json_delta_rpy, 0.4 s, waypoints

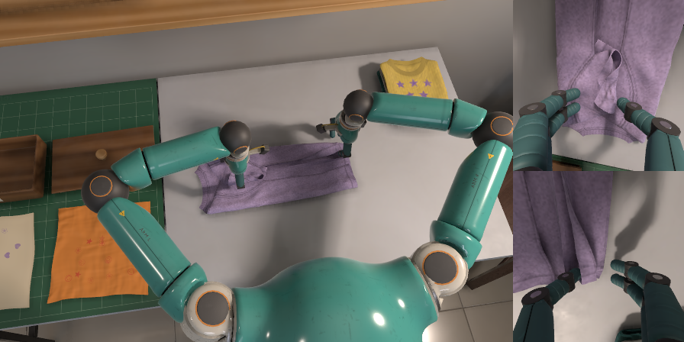R 528 -181 33, 13 -1 -99, 99 0 13, 41, tips 0 -33 147, 12 25 146, -12 25 146. L 484 121 50, 12 0 -99, -99 -1 -12, 52, tips 0 35 145, 12 -34 147, -12 -34 147. Base. Camera -27 165 1140, 41 -8 -91, -18 -98 0

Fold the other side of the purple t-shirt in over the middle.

{"right": {"position": {"x": 0.6, "y": 0.6, "z": 3.3}, "rotation": {"roll": 0.0, "pitch": 12.2, "yaw": 0.1}, "grip": 0.27, "thumb": {"thumb_x": 0.0, "thumb_y": 6.3, "thumb_z": -1.9}, "index": {"index_x": 0.0, "index_y": 0.4, "index_z": 0.0}, "middle": {"middle_x": 0.0, "middle_y": 0.8, "middle_z": 0.2}}, "left": {"position": {"x": 3.7, "y": -3.0, "z": 2.0}, "rotation": {"roll": -0.2, "pitch": 11.9, "yaw": 0.0}, "grip": 0.42, "thumb": {"thumb_x": 0.0, "thumb_y": 0.6, "thumb_z": 0.4}, "index": {"index_x": 0.0, "index_y": -0.4, "index_z": 0.1}, "middle": {"middle_x": 0.0, "middle_y": -0.4, "middle_z": 0.1}}, "base": {"forward": -0.5, "left": 0.0, "turn_left": 0.0}}
